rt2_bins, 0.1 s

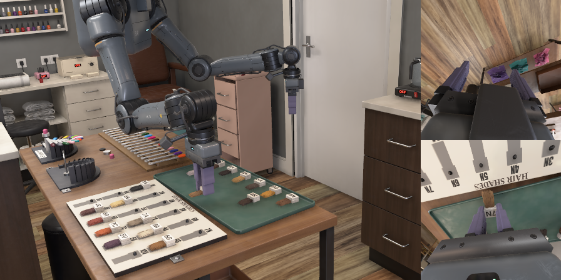R 380 -596 54, 0 1 -100, -59 81 1, 25. L 613 183 56, 0 0 -100, 0 -100 0, 94. Base. Camera 573 -1651 511, -15 94 -30, 99 14 -7

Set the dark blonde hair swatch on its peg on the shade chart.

0 129 111 128 128 128 129 252 128 128 128 128 128 128 0 128 128 128
